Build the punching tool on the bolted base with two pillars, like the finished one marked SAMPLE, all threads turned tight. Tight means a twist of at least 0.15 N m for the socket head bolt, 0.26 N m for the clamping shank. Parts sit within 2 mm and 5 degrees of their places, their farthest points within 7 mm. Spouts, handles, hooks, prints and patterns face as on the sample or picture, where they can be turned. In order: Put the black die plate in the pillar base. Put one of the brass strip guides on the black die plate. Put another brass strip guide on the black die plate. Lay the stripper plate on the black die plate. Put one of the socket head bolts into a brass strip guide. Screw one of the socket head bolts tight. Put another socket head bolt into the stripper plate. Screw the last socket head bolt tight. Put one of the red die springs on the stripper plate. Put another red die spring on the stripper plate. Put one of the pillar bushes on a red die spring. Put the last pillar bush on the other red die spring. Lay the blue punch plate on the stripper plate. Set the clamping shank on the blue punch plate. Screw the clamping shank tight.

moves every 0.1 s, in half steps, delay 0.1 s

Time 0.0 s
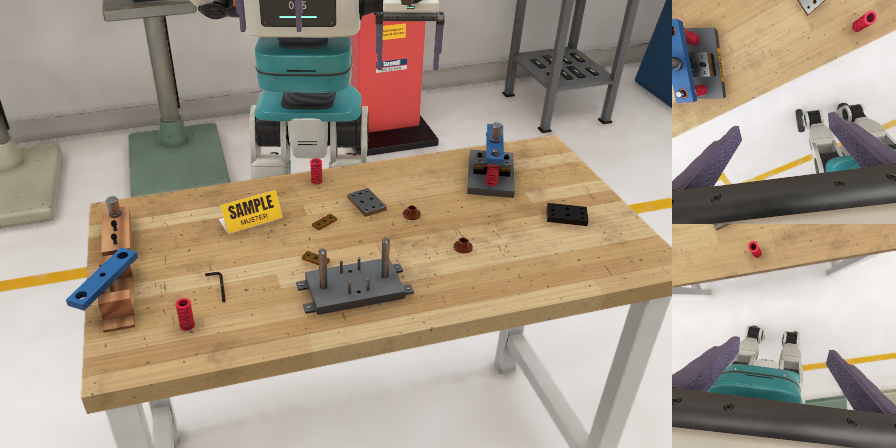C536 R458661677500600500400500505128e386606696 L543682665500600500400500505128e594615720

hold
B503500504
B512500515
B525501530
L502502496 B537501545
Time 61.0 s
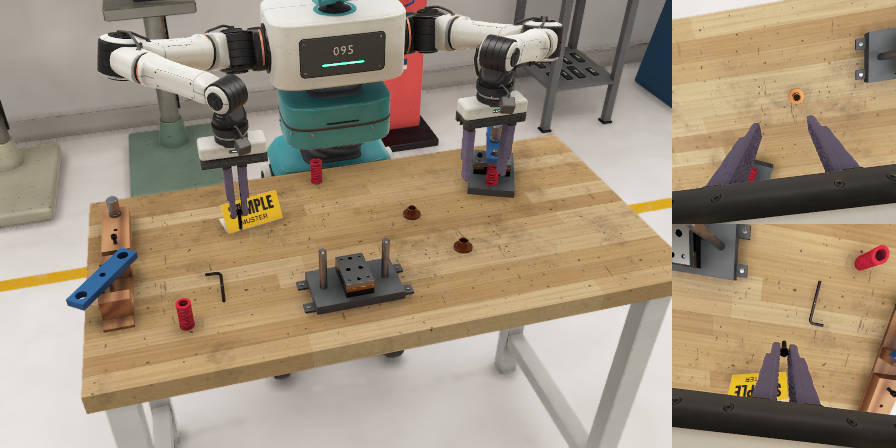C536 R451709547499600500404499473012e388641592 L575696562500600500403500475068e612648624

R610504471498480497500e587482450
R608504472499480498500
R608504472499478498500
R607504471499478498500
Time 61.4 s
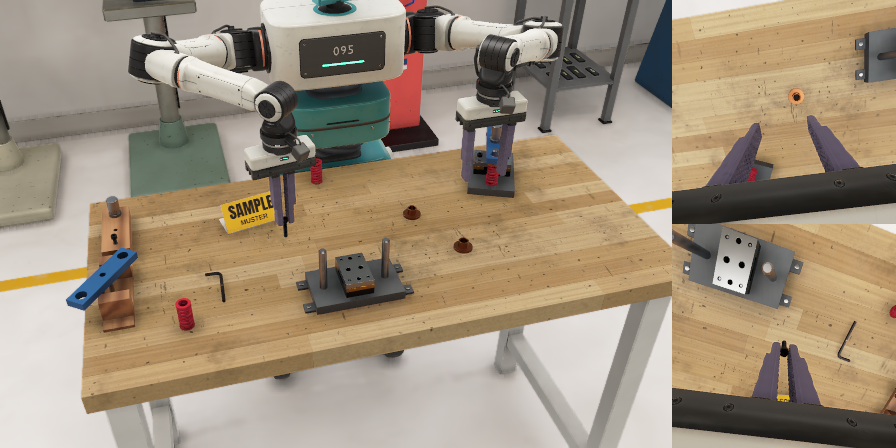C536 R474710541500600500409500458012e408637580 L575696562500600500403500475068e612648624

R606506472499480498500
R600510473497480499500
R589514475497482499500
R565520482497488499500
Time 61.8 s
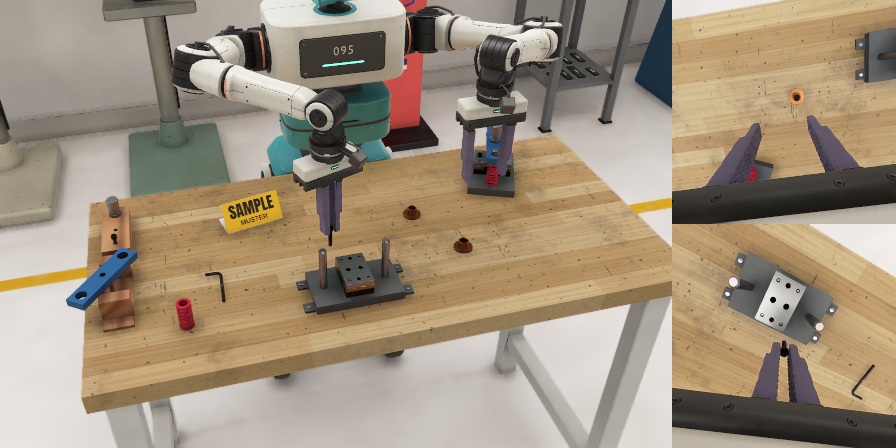C536 R497711535500600500417500444012e430640574 L575696562500600500403500475068e612648624

R537524488499492498500e541508497
R516518492e519502500
R505510497e506504498
hold
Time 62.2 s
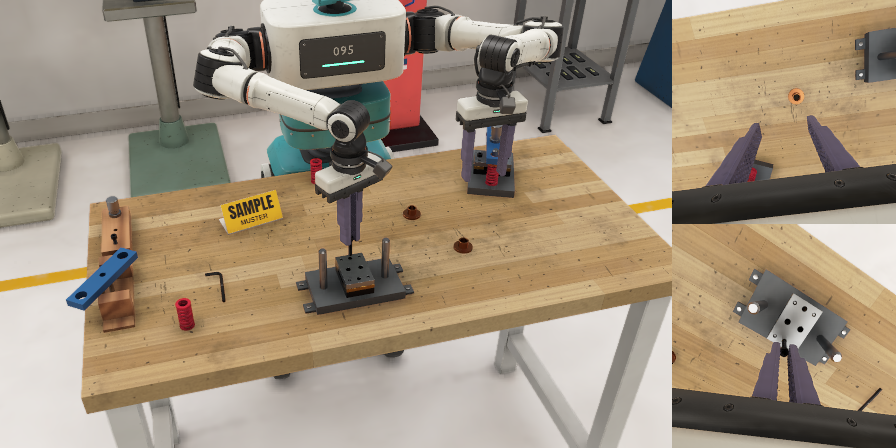C536 R505716533500600500420500440012e441642572 L575696562500600500403500475068e612649624

hold
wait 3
R500502500
R500508500
R500512500
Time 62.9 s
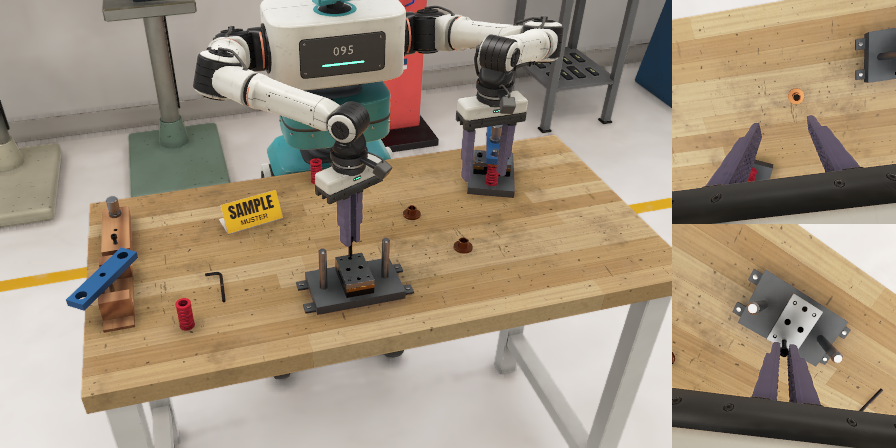C536 R505716533500600500420500440012e441642572 L575696562500600500403500475068e612649624

R500516500
R500518500
R500524500
R499526498
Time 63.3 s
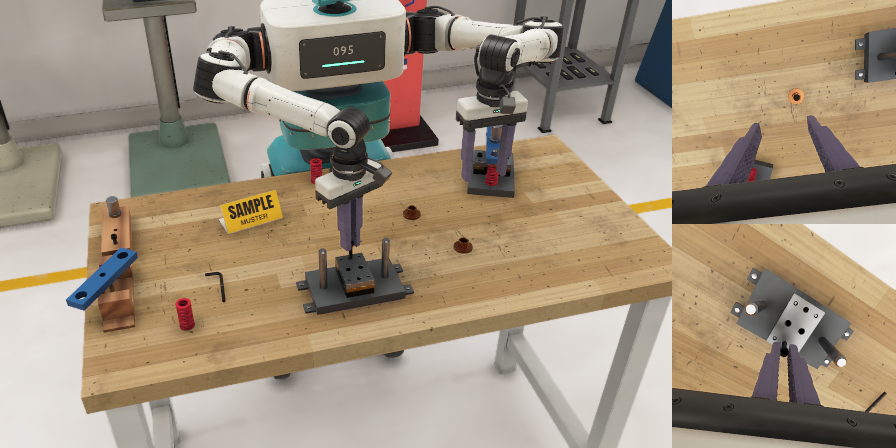C536 R505719533501600500420500440012e441644572 L575696562500600500403500475068e612649624

R499526498
R500522500
R501518502
R500512500
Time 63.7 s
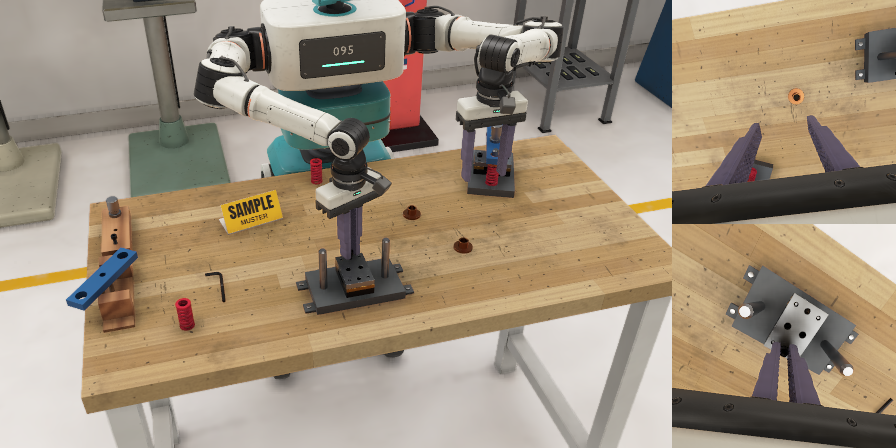C536 R505725533500600500420500440012e441647571 L575696562500600500403500475068e612649624

R500506500
hold
hold
R500502500500478500490
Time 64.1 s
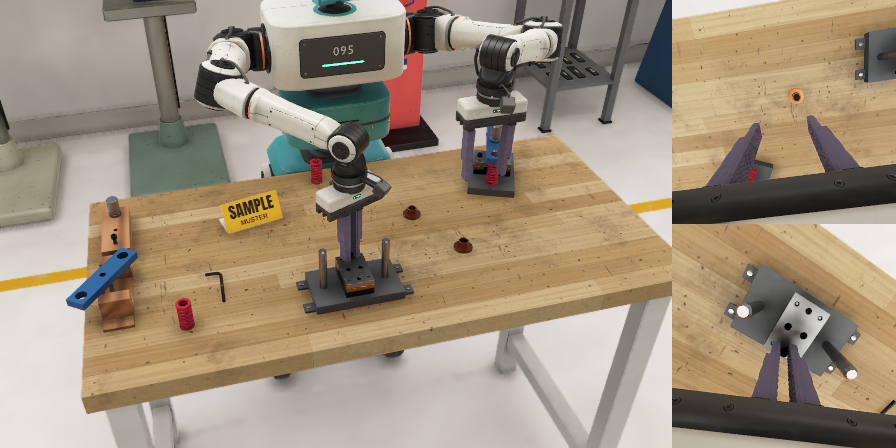C536 R505726533500600500420500440012e441647571 L575696562500600500403500475068e612649624

R500502500498468501500
R500502500500516500500
R500502500500576500500
R500502500500606500500
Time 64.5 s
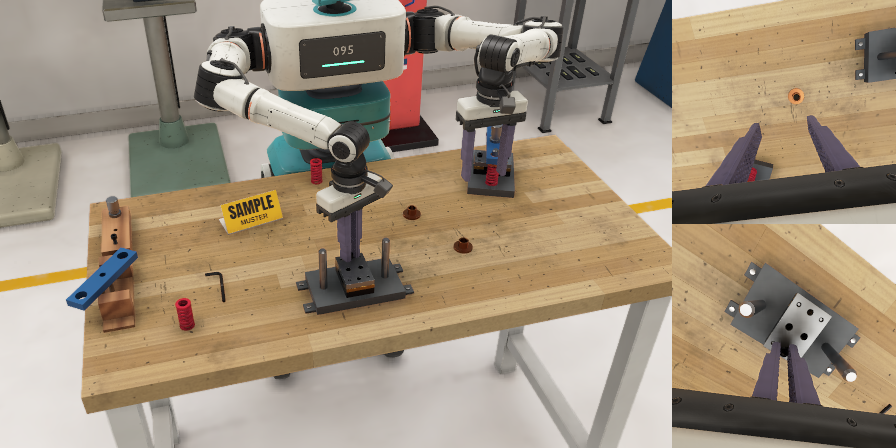C536 R505726533500600500418500443012e441648571 L575696562500600500403500475068e612649624

R500502500502610499500e507484503
R500502500502610499500
R502502499500610500500
R500502500500610500500
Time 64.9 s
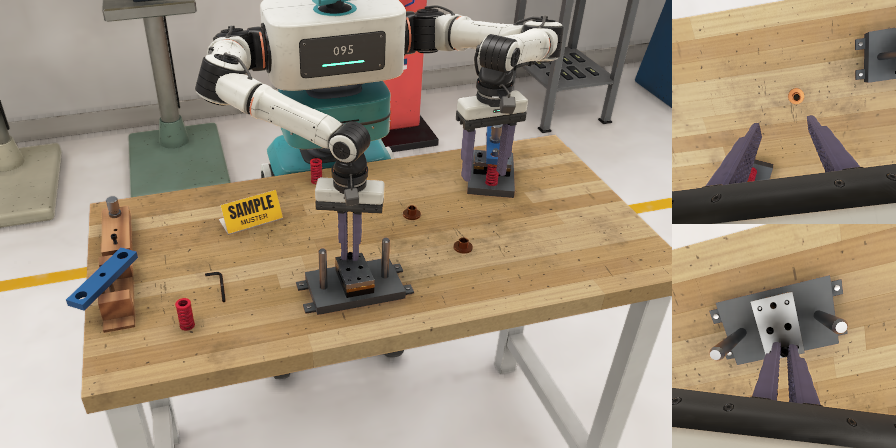C536 R505726533500600500403500522012e442645572 L575696562500600500403500475068e612648624

R500502500502610499500
R500502500502612499500 L502500499
R500500500500612500500
R500500500500610500500e508484505
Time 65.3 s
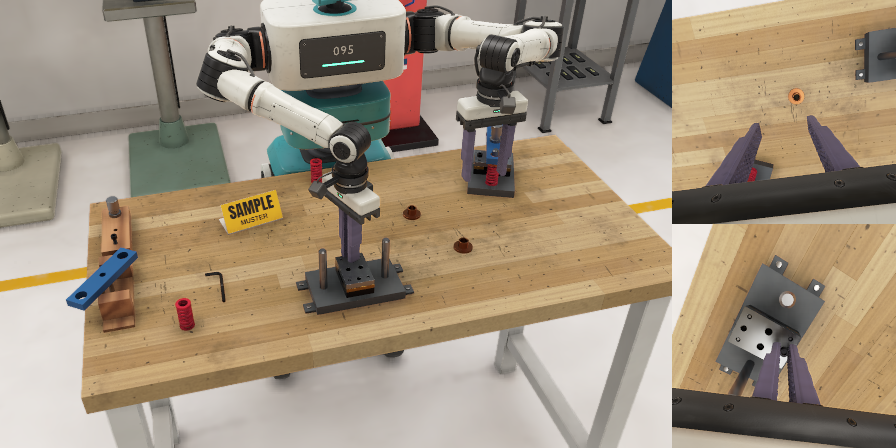C536 R505726533500600500451500587012e443643572 L575696562500600500403500475068e612649624

R500500500500610500500
R500500500500610500500
R500500500502610499500e506484506
R500500500500610500500
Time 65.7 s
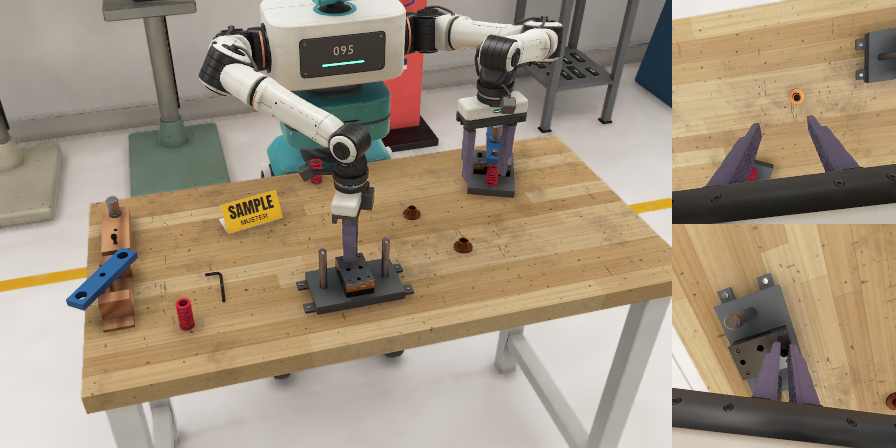C536 R505726533500600500531500595012e445640573 L575696562500600500403500475068e612648624

R500500500500612500500
R500500500500612500500e501496502
R500500500500610500500
R500500500499610498500e497500499
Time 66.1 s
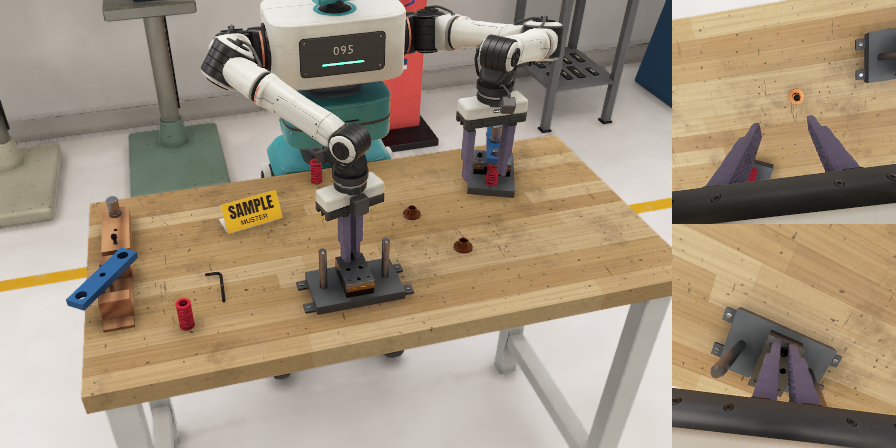C536 R505726532500600500591500541012e446638574 L575696562500600500403500475068e612648624

R500500500500610500500
R500500500500610500500e500500500
R500500500499610498500e494500499
R500500500500610500500
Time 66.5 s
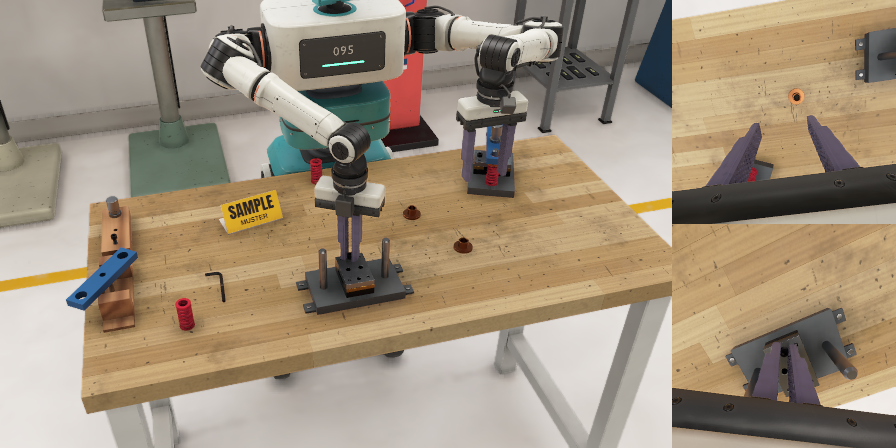C536 R505726532500600500592500461012e446637574 L575696562500600500403500475068e612649624

R500500500500610500500e497502499
R500500500499612498500
R500500500500612500500
R501500502500610500500
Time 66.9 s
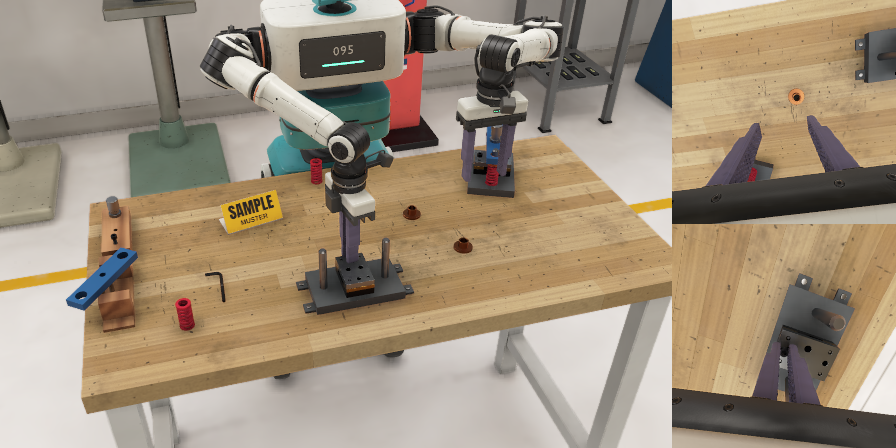C536 R505726533500600500543500410012e446637574 L575696562500600500403500475068e612648624

R501500502500604500510
R500500500500566500500
hold
hold
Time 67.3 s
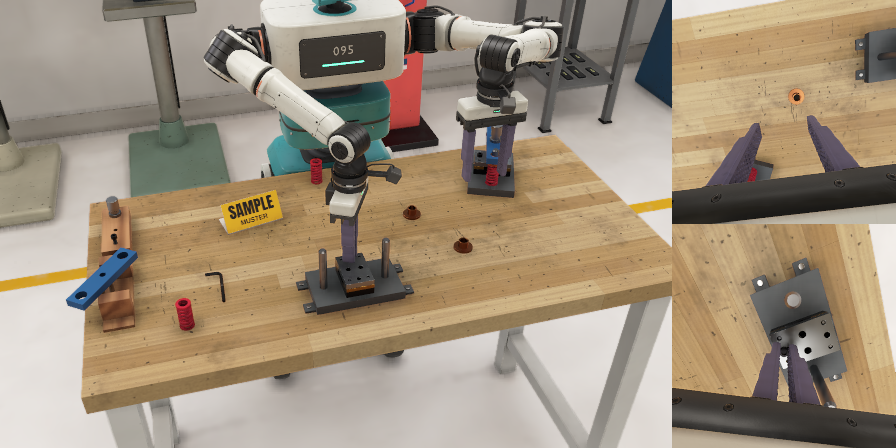C536 R504726533500600500474500403012e448634575 L575696562500600500403500475068e612648624

R500500500500500500500
hold
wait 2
R500500500500454500500
R500500500500406500500
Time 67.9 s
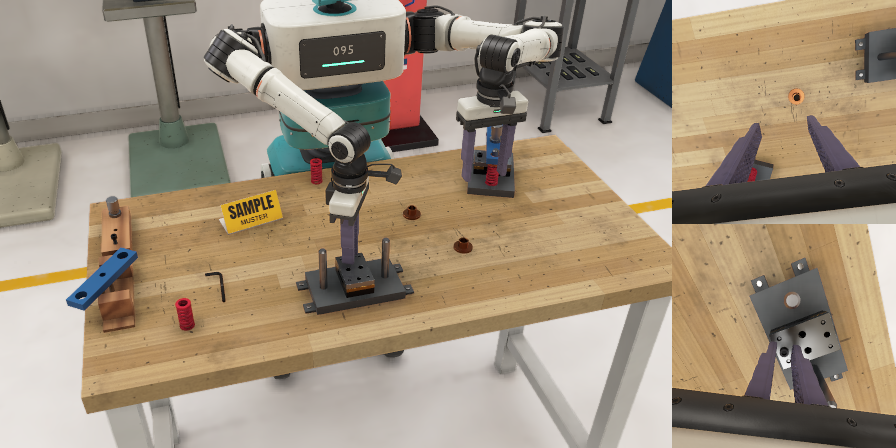C536 R505726533500600500478500403022e448634576 L575696562500600500403500475068e612648624

R500500500500390500500
R500500500500388500500
R500500500500388500500
R500500500500388500500
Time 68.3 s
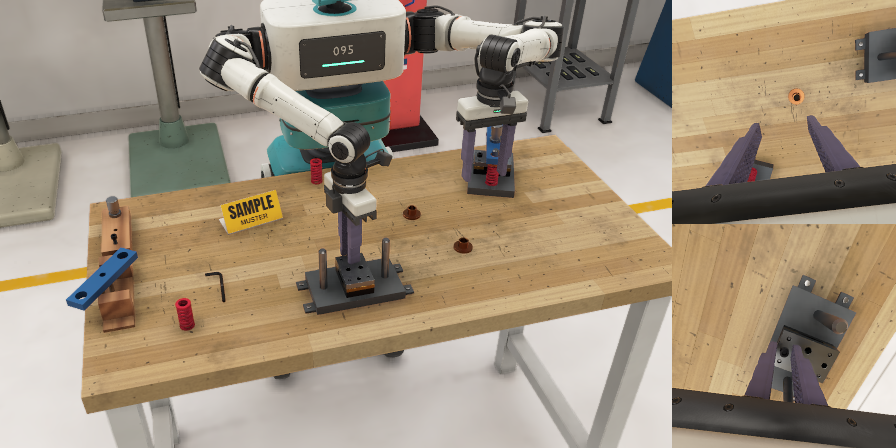C536 R505726533500600500547500412022e445638574 L575696562500600500403500475068e612648624

R500500500500388500500
R500498500500390500500
R502500499499390498500e493508497
R500500500499388498500
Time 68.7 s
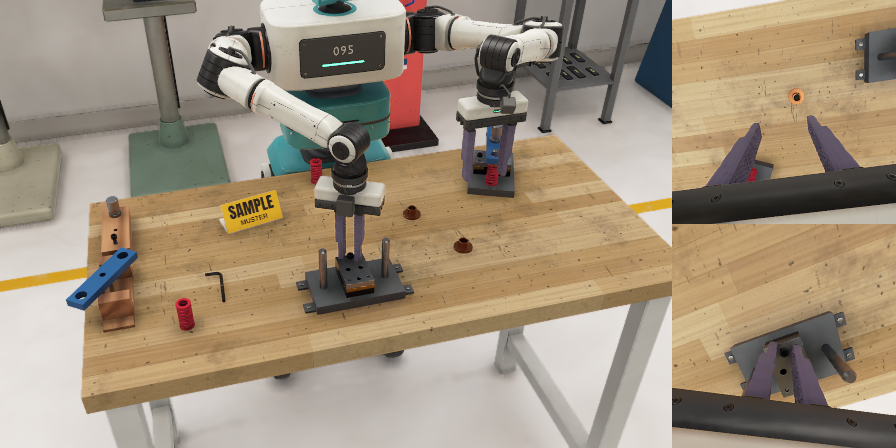C536 R505726533500600500599500486022e443642573 L575696562500600500403500475068e612648624

R500500500500388500500
R500500500500388500500
R500500500500388500500
R500500500498388501500
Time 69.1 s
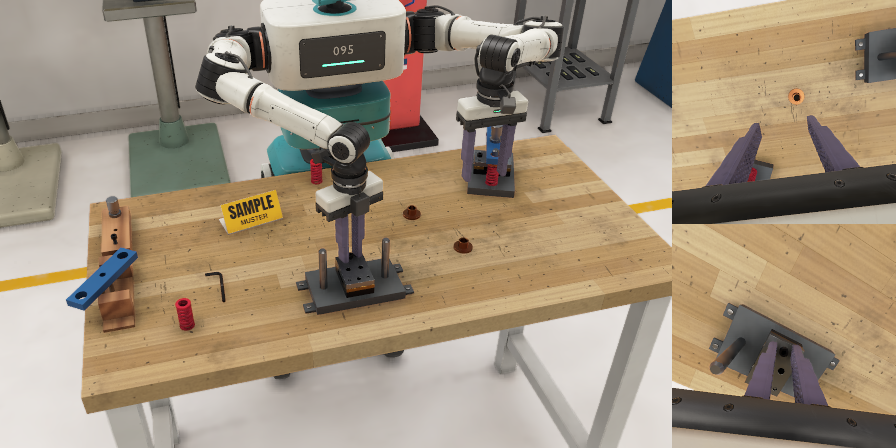C536 R505726533500600500576500565022e442644572 L575696562500600500403500475068e612648624

R500500500500390500500
R500500500500390500500
R500500500500388500500e497506499
R500500500500388500500
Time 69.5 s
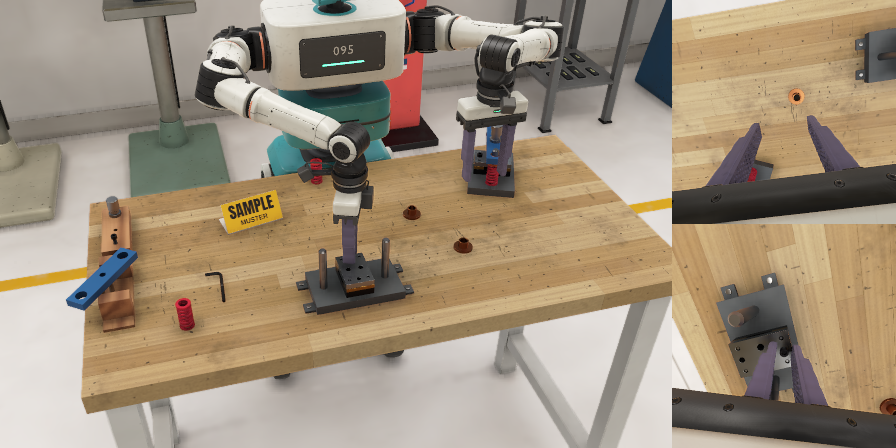C536 R505726533500600500504500600022e441647571 L575696562500600500403500475068e612648624

R500498500500388500500
R500500500500388500500
R500500500500388500500
R500500500500390500500
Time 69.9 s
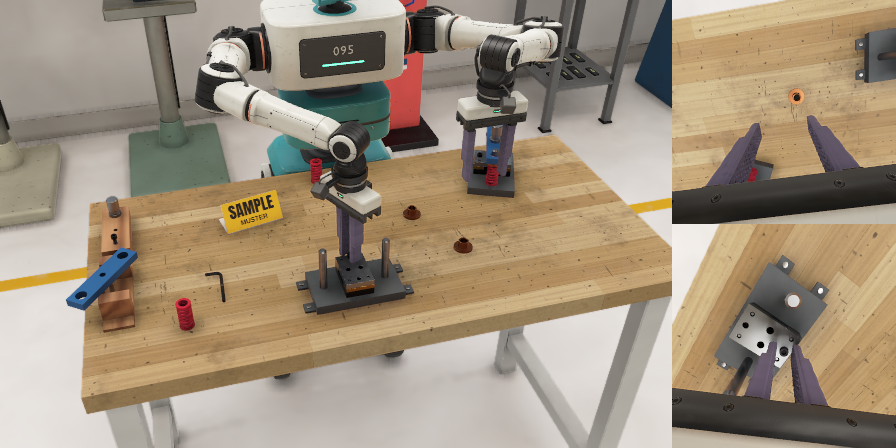C536 R505726533500600500428500569022e441649571 L575696562500600500403500475068e612648624

R500500500500390500500
R500500500500388500500e500502500
R500500500500388500500
R500500500498388501500
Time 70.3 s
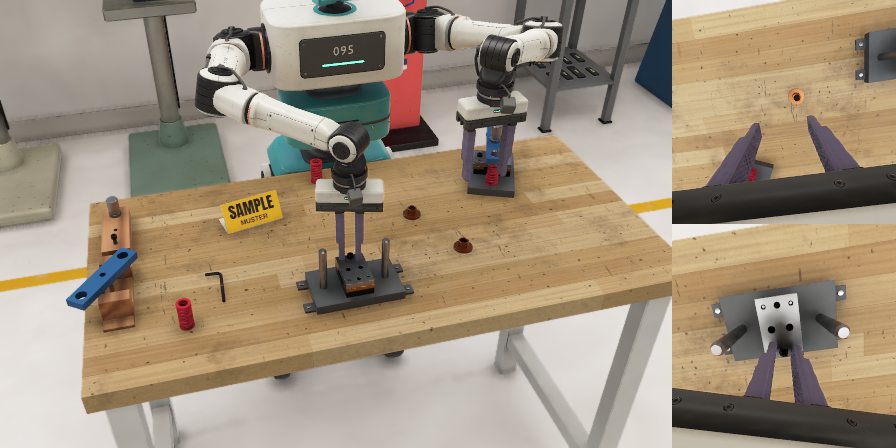C536 R505726533500600500400500493022e440651571 L575696562500600500403500475068e612649624

R500500500500388500500
R500500500500396500500
R500500500500436500500
R500500500500476500500
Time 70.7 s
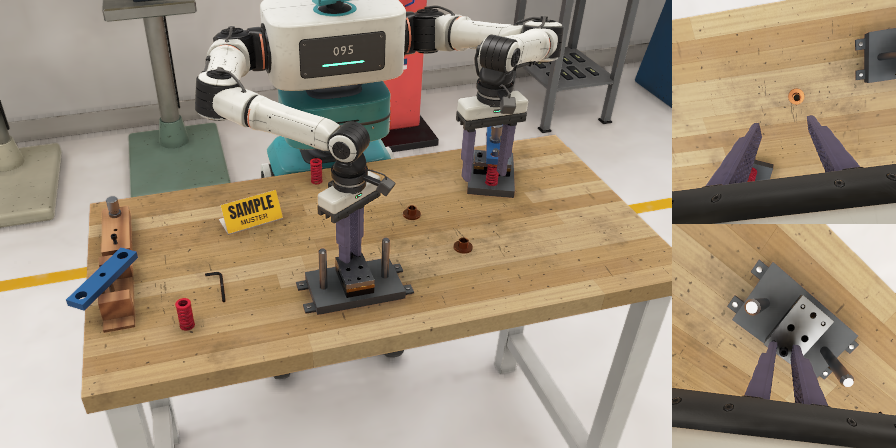C536 R505726533500600500429500430022e440652570 L575696562500600500403500475068e612649624

hold
R500500500500500500479
hold
hold
hold
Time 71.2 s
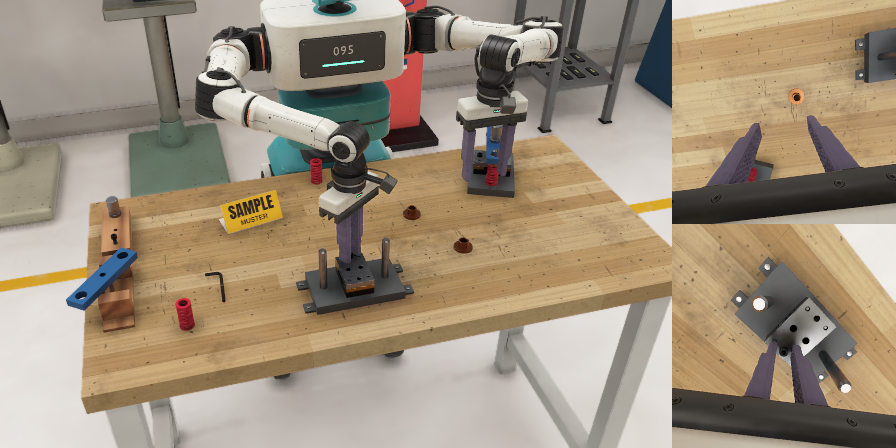C536 R505726533500600500437500422022e440653570 L575696562500600500403500475068e612649624

hold
hold
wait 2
R500500500500548500500
R500500500500594500500
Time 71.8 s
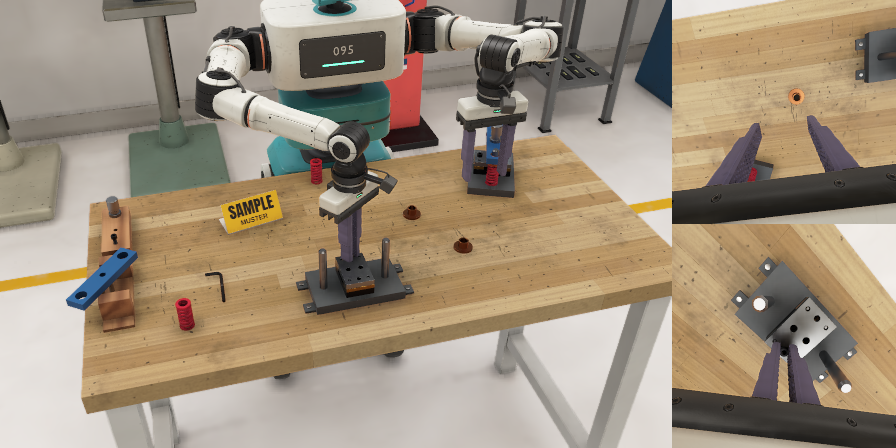C536 R505726533500600500434500425012e440653570 L575696562500600500403500475068e612649624

R500500500500610500500e506484501
R500500500500610500500
R500500500500612500500
R500500500500612500500
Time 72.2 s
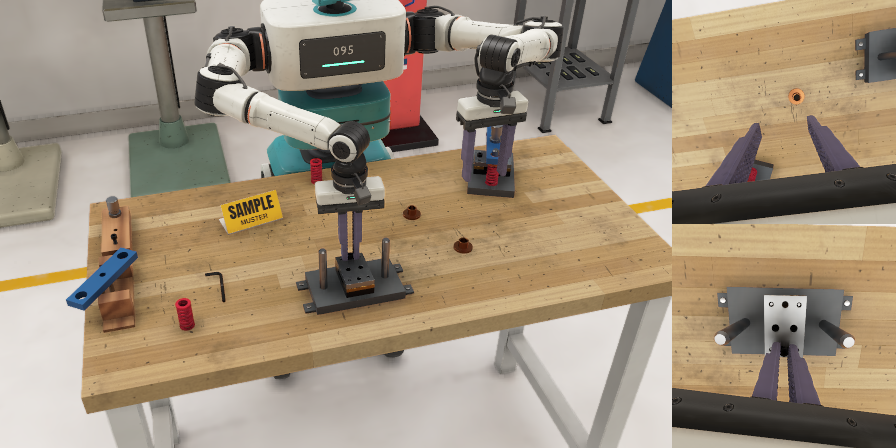C536 R505726533500600500400500498012e440650571 L575696562500600500403500475068e612649624

R500500500500612500500
R500500500500612500500
R500500500500612500500
R500500500502610499500
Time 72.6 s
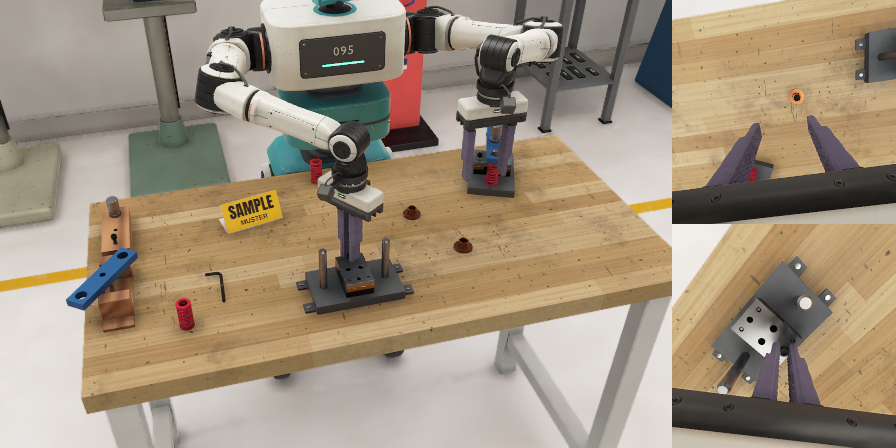C536 R505726533500600500432500573012e441649571 L575696562500600500403500475068e612649624

R500500500502610499500
R500500500500612500500e504488502
R500500500500612500500
R500500500502612499500
